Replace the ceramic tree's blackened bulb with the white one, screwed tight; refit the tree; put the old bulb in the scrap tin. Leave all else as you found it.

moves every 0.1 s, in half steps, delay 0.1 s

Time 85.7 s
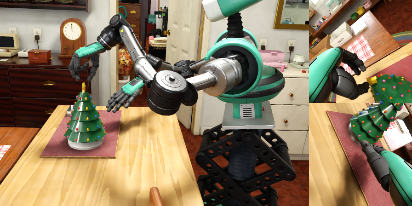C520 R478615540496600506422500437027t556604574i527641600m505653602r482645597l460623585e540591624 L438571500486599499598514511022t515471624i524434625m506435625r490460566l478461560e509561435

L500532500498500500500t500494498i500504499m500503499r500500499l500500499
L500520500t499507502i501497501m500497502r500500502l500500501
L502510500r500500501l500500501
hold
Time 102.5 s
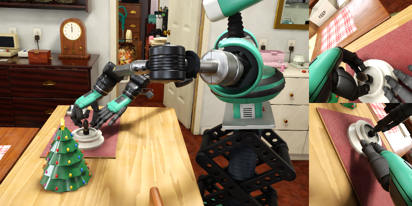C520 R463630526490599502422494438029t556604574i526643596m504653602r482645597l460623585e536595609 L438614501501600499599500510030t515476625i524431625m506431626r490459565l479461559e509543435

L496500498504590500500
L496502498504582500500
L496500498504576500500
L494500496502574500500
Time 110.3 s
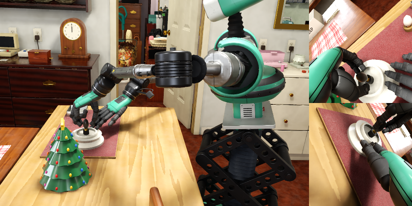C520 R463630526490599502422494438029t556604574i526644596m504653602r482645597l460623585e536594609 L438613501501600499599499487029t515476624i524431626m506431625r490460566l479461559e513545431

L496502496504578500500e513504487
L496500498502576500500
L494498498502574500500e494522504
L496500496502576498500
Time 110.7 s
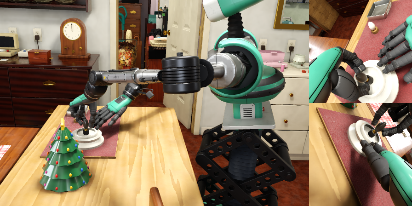C520 R463630526490599502422494438029t556604574i526644596m504653602r482645597l460623585e535595609 L438614501500600499575499433029t515476624i524431626m506431625r490460566l478461559e516546428

L498504494502582498500
L496500498502586500500
L496500500502598500500
L498502500500610498500
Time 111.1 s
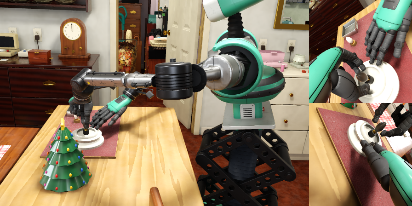C520 R463630526490599503422494438029t556604574i526644596m504653602r482645597l460623585e535595609 L438614500500600499525499403029t515476624i524431626m506431625r490460566l478461559e511551432

L498502500500618498500e430510600
L496502500500620498500
Rm504481516 L496500500500622500500
L498502500498620498500
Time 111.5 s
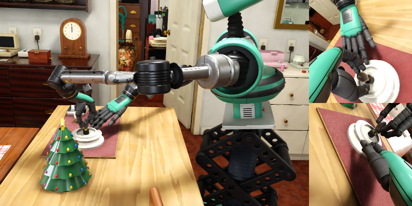C520 R463630526490599503422494438029t556604574i526644596m504653602r482645597l460623585e536594609 L438614500499600500445500416029t515476624i524431626m506431625r490460566l478461559e497554451

L498500500498602498500
L498500500498580498500e485498589
L500500498496548500500
L498498498496520500500
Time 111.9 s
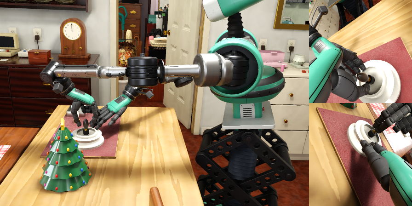C520 R463630526490599502422494438029t556604574i526644596m505653602r482645597l460623585e535595609 L438614501500600502403501476029t515476624i524431626m506431625r490460566l478461559e491556474

hold
hold
L498502500498498502500i500502500m500501500
Rm503482516 L500502500t500494500i500505500m500506500
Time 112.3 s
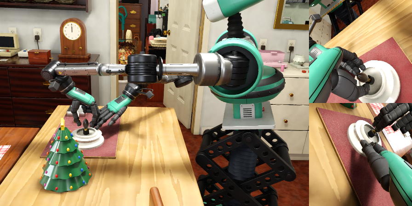C520 R463630526490599502422494438029t556604574i526644596m504653602r482645597l460623585e535595609 L438614500500600500401500485029t515476624i524431626m506431625r490460566l478461559e490556477

L500502500500498500500t500490500i500505500m500510500
L498502500500498500500i500506500m500505500
Lt500501500
L498502500500494500500t501489496i499506498m500505497r500500499l500500499
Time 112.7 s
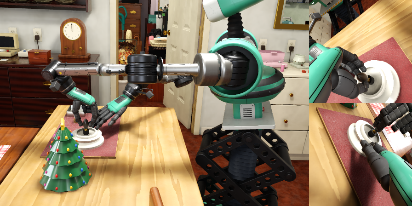C520 R463630526490599502422494438029t556604574i526644596m504653602r482645597l460623585e535595609 L438614500500600500401500483017t515470625i524437626m506438626r490460566l478461559e490555476

L500502500500476500500t503476490i498511495m499512494r500500497l501500497
L500500500500454500500t503472488i498512494m499514493
L500500500500424500500t502478492i499509497m499511496r500500497l501499497
Rm503482517 L500500500500400500500t502476490i498511496m500512495r500500497e528492394
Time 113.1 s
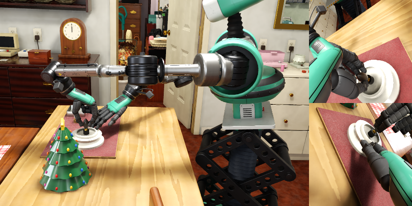C520 R463630526490599502422494438029t556604574i526644596m504653602r482645597l460623585e535595609 L438614500499600499406499466013t515467623i523440624m506439624r490460564l479461557e491555471

L500500500502388500500t503473488i498513495m500513494r500500497l500500498
L500500500502384500500t503470486i497515494m500515493r500500497l500500498
Rm504483516 L500500500502384500500r500500497l500500498e565486388
L500500502502386500500l500499498
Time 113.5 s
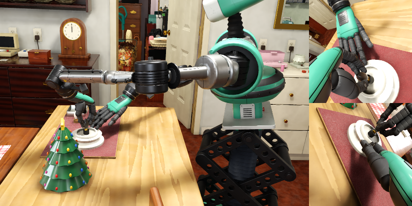C520 R463630526490599502422494438029t556604574i526644596m504653602r482645597l460623585e535595609 L438614500500600498456498410013t516467623i524440624m506439624r490460560l479460554e499554448

Rm504483515 L500500502502392500500r500499498l500499498
Rm504483516 L500500502500400502500
Rm504483515 L498500502500408502500e540482460
L498500504502414502500r499499499l500499499
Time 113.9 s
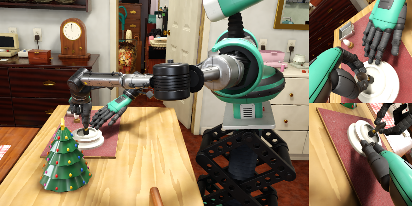C520 R463630526490599502422494438029t556604574i526644596m504654602r482645597l460623585e536595609 L438614500500600498533498406013t516467623i523440624m507439624r490459557l478459552e512551431

L498500504502418502500
L498500502500422500500
Rm504482515 L498500502498422500500i498514495r500499499
L496500502498420500500
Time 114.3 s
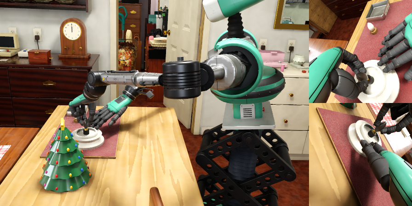C520 R463630526490599502422494438029t556604574i526644596m504653602r482645597l460623585e535595609 L438614501500600500581500441013t515467623i523440624m507439624r490458557l478458551e517549427

L496500502498410502500
L496500502498398502500
Rm503482516 L496500502496390500500
L494500500496386500500e435484580
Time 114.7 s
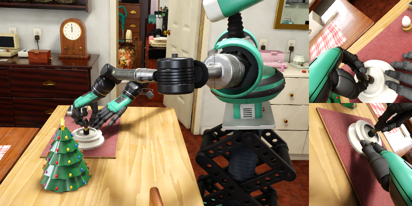C520 R463630526490599503422494438029t556604574i526644596m504653602r482645597l460623585e535595609 L438613501500600501600500503013t515467623i523440625m507439624r490458556l478458551e512547432

L494500500496386500500
L494500500496384500500e442496595
L494498498496384500500
L496498498496384500500e458514592
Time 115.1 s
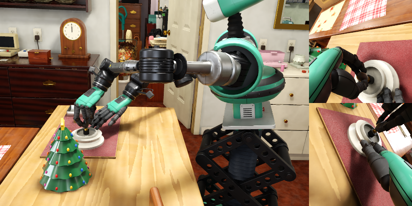C520 R463630526490599503422494438029t556604574i526644596m504653601r482645597l460623585e535595609 L438613501500600501565499576013t515467623i523440625m507439624r490458556l478458551e499545449

L496500498498384500500e467512588
L498500496498386500500e475496587
L498500496498402498500e483490575
Rm503482517 L498498498498424498500
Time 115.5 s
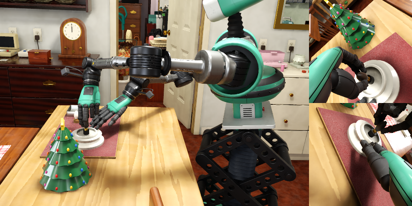C520 R463630526490600503422494438029t556604574i526644596m504653602r482645597l460623585e535594609 L438613501499600500487500599013t515467623i523440625m507439624r490458556l478458551e492547467

L498498498498454500500
Lt503471487i498513495r500499500
L498500498500496500500
Rm503482516
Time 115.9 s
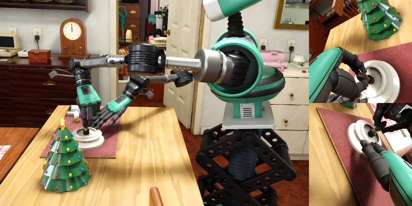C520 R463630526490599502422494438029t556604574i526644596m505654602r482645597l460623585e536594609 L438613501499600499452500587013t515467623i523440625m507439625r490457556l478458551e491548474

Lt502475490i498511496m499514494
Rm503483516 Lt501488496i499505498m499506497
L498500498500502500500t500501500i500499500m500499500
Rm503483515
Rm503484515 L500500498500502500500t500501500i500498500m501498500
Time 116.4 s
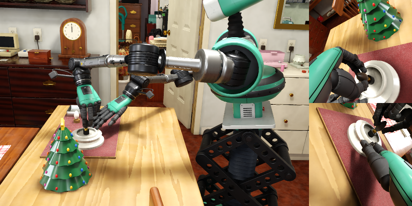C520 R463630526490599502422494438029t556604574i526644596m505654602r482645597l460623585e536594609 L438613501499600500452500588016t515469624i524439625m506438625r490457556l478458551e491548474

L500500500500512498500t500501500i500498500m500498500
Rm503483515 L498500500500526498500t500502500i500496500m500496500
L498500500500548500500t500505500i500495500m500496500r500502503l500502504
L498502500500566500500m500496500r500501503l500501503e510472465
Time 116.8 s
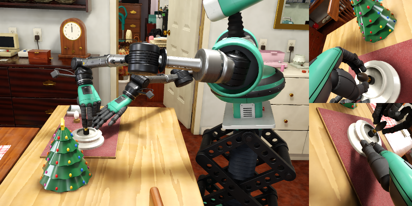C520 R463630526490599502422494438029t556604574i526644596m505654602r482645597l460623585e536594609 L438613501500600499464500593022t515472624i524435625m507434625r490457556l478458551e491547473

Rm503482515 L498502500500588500500i500497500r500502506l501502506
L498500500500606498500t500500501i500498501r500501504l501500503
L498500502502616498500l500500503e533470420
Rm503482516 L500502500502618498500r500500502l500500502
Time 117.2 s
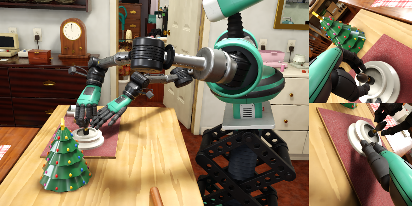C520 R463630526490599502422494438029t556604574i526644596m504653602r482645597l460623585e535595609 L437613501500600499532501595029t515475624i524431625m507431625r490459562l479460556e494542462

Rm503481516 L502500502502620500500r500500502
L502502502502620500500r500500502
L500502500502618500500r500500502l500500501
Rm503481517 L500502498502618500500
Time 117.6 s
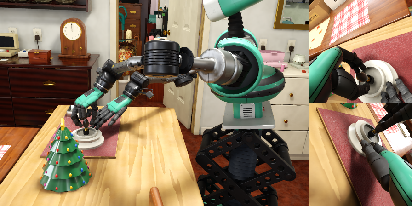C520 R463630526490599502422494438029t556604574i526644596m504653602r482645597l460623585e536594609 L438613501500600499593500536029t515475625i524431626m507431625r490459565l478460558e504540443

L500502498502608500500
L498500498504594500500l501501501
Rm503482516 L496500498504584498500
L496502498502580498500
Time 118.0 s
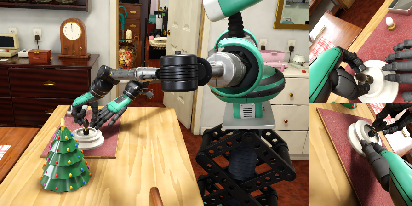C520 R463630526490599502422494438029t556604574i526644596m504653602r482645597l460623585e536594609 L439613501500600499592500462029t515475625i524431626m507431625r490459566l479461560e515545429

Rm503483516 L496502498502578500500
L494500498504576500500
L496500496504580498500e483522513
L496500498502584498500
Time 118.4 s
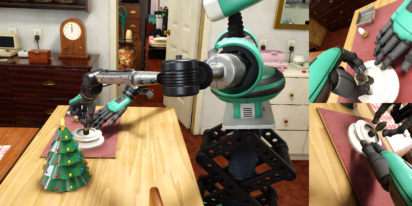C520 R463630526490599503422494438029t556604574i526644596m504654602r482645597l460623585e536594609 L438613501499600499556499417029t515475625i524431626m507431625r490459566l479461560e516548428

L496502498502590498500
L496502500500602498500
L496502500500614498500
L498502500500618498500e430510604
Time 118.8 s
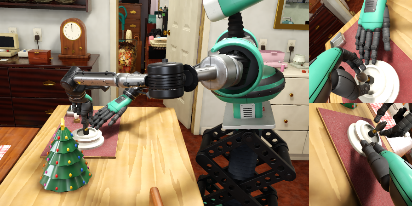C520 R463630526490599503422494438029t556604574i526644596m504654602r482645597l460623585e536594609 L438613500499600499490499401029t515475625i524431626m507431625r490459566l479461560e507552436

L498502500500620498500
L496500500500620498500
L498500500498616498500
L498500500498596498500
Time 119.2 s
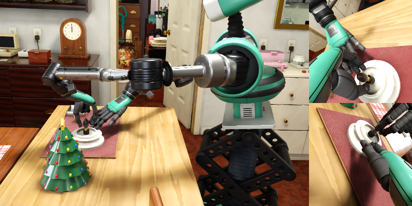C520 R463630526490599502422494438029t556604574i526644596m504654602r482645597l460623585e536594609 L438614500499600501417500444029t515475625i524431626m507431625r490459566l479461560e494555460

Rm503483515 L498500500498570498500e487496575
L498502498496538500500
L498500498496514500500
Rm503482516 L498500498
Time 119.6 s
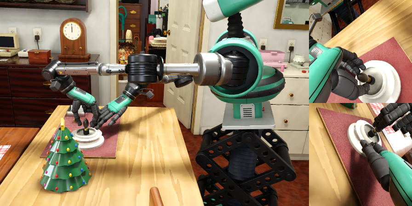C520 R463630526490599502422494438029t556604574i526644596m504654602r482645597l460623585e536595609 L438613501500600500401500484029t515475625i524431626m507431625r490459566l479461560e490555476

hold
Lt500496500i500504500m500502501
Lt500494500i500506500m500508501
Lt500494500i500506500m500505500
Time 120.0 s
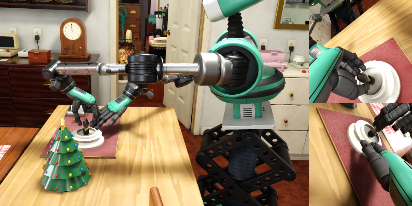C520 R463630526490599502422494438029t556604574i526644596m504653602r482645597l460623585e535595609 L438613500500600500401500484025t515473625i524433626m507432626r490459566l479461560e490555476

L498500500500498500500t500495500i500507500m500506500
Lt501493498i499504499m499504499l500500499
L498502498500498500500t502479492i498509496m499510495r500500498l500500498
L498502498500494500500t503469486i498513494m499514492r500500497l501500497
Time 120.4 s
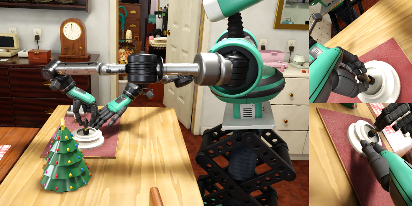C520 R463630526490599502422494438029t556604574i526644596m504653602r482645597l460623585e535595609 L438613500500600500401500483016t515469625i524439626m506438626r490459566l479461559e490555476

L500500500500476500500t503472488i498512495m499513493r500500497
L500498500500454500500t504469486i498514495m499515493r500500497l501500497
L500500500500424500500t504468485i497515494r500500497
Rm503483515 L500500500500400500500r500500497l500500498e531492392
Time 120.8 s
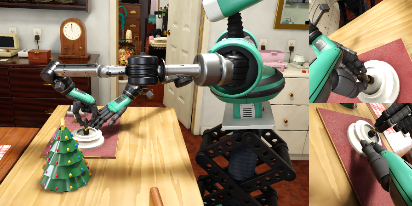C520 R463630526490599502422494437029t556604574i526644596m504653602r482645597l460623585e536595609 L438614500500600499408499460013t515467624i524440625m505439625r490460562l479461556e491555472

L500500500502388500500t503470486i497514494r500500497l500500498
L500500500502384502500t503472488i498514495m500514494l500500498
L500500502502384502500t503473488i498513495m500513494r500499497l500499498e565486386
L500500502502386500500t502473489
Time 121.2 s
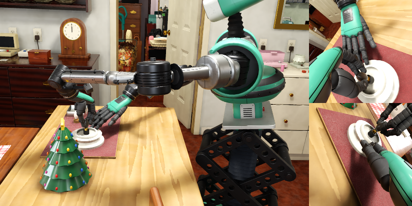C520 R463630526490599502422494438029t556604574i526644596m504653602r482645597l460623585e536595609 L438613500500600498466498406013t515467624i523439625m505439625r490460559l479461553e499554448

L500500502502392500500t502474489l500499499
L498500502502400502500i499512495m500512494r499499499l500499499
L498500502500408502500t502475489l500499499e540486460
L498500502500414500500
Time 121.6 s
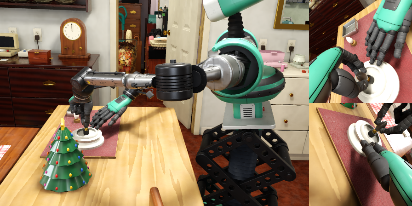C520 R463630526490599502422494438029t556604574i526644596m504653602r482645597l460623585e536595609 L438613500500600499541499409013t515467624i524440624m505439625r490458557l478459551e512551431

L498500504502418500500t502474489m500513494r500498499l500499499
L498500502502420500500t503471487i497513495m500514493
L496500502500420500500t504469486
L496500502498420500500m499515493
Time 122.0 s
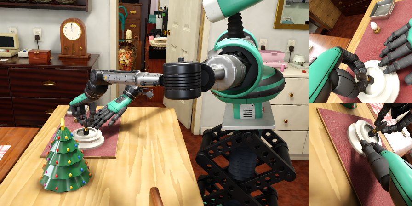C520 R463630526490599502422494438029t556604574i526644596m504653602r482645597l460623585e535595609 L438613501500600500585500447013t514467624i524440624m506438624r490457556l478458550e517549427

L496500502498410500500
L496500500498398500500e455482545
L494500500498390500500
L494500500496386500500
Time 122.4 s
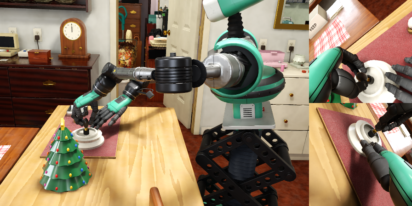C520 R463630526490599503422494438029t556604574i526644596m504653602r482645597l460623585e535595609 L438613501500600501599500512013t514467624i524440624m505439624r490457556l478458550e512547432

L494498498496384498500e437490588
L496498498496382498500
Rm504483515 L496498496496382500500e450504593
L496498496498384500500t504470487m500514493
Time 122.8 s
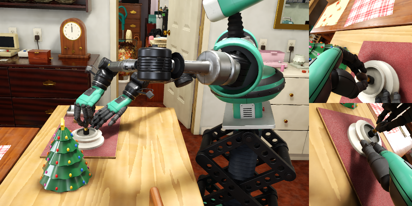C520 R463630526490599502422494438029t556604574i526644596m504653602r482645597l460623585e536595609 L438613501499600500557500582012t514467624i523440624m505439624r490457556l478458550e499545449

L500500498498384498500e467512588
L502500498498384496500e475496589
L500498498498400496500t503472487e483488577
L500494498498424498500
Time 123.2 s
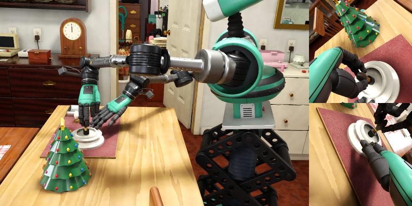C520 R463630526490599503422494438029t556604574i526644596m505653602r482645597l460623585e536594609 L437612501498600500478500598012t514467624i523440624m505439624r490457556l478458550e492546467

Rm503483516 L500494500500454498500e494500532
Lt504470487i498514495m500515493
L500500500500496498500
hold
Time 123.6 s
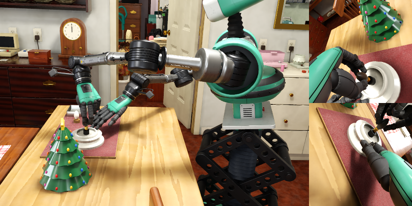C520 R463630526490599502422494438029t556604574i526644596m505654602r482645597l460623585e536595609 L438612501499600499452500587012t514467623i524440625m505439624r490457556l478458550e491546474

hold
Rm503483516 L498496500500504500500t503472488
L498486500500510500500
L496466504500522500500t503473489i497513495m501514493
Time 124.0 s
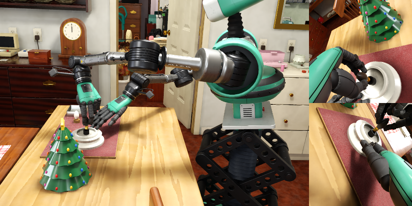C520 R463630526490599502422494438029t556604574i526644596m505654602r482645597l460623585e536595609 L438611501500600499453501588012t514466623i524440625m505439625r490457556l478458550e491545474

Rm503484515 L495450512502538500500
L488456531502556504500
Rm502484514 L479474555502570508500e506470504
L471492576503578512500t503474489i497512495m499513494e503474514
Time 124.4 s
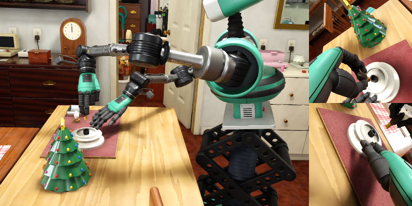C520 R463630526490599502422494438029t556604574i526644596m505654602r482645597l460623585e536595609 L436602505497600501484499599013t514467624i524440625m506438625r490457556l478458550e492540472

L467498586503584512500e503480512
Rm503483515 L467504590503586514500m500514494e502490508
L467506590505586514500t503472488i498514495m500515493e502492502
L465510590509586515500t503471487e502498492
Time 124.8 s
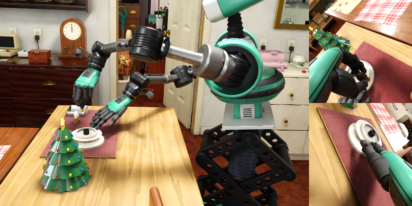C520 R463630526490599502422494438029t556604574i526644596m505654601r482645597l460623585e535595609 L429601524490599506544499590013t514467623i523440625m506438625r490457556l478458550e493536475

L464518592515584513500e501510484
L462522594523582513500t503472488e499520478
L458528594531582512500e495536478
L458530592535580510500e493548484
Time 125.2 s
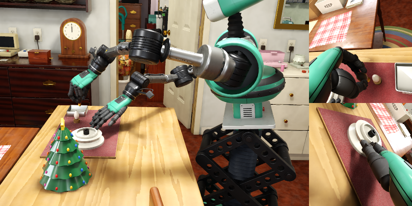C520 R463630526490599503422494438029t556604574i526644596m504653602r482645597l460623585e535595609 L422605545490597524588497548013t514467623i524440625m506438625r490457556l478458550e493537473

L459534588534578508500t503473489i497513495m500514493e492556500
Rm503483516 L463530578530568508500e491558515
L468524564526554508500e492560526
L475518547522538505500e494552526
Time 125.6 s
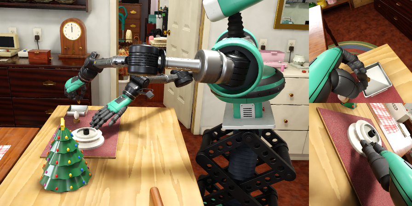C520 R463630526490599502422494438029t556604574i526644596m504654602r482645597l460623585e536595609 L416611564505589545600497495013t514467624i523440625m507438625r490457556l478458550e491548474

L480512527516524503500
Rm502483516 L487508511508512502500
hold
L498502500
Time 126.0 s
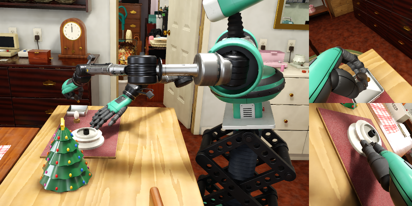C520 R463630526490599502422494438029t556604574i526644596m504654602r482645597l460623585e536595609 L413612569511586551598500479013t514467624i523440625m507438625r490457556l478458550e490556478

Rm503483515
Rm503484515
Rm503483515
L498502500
L498504500
hold
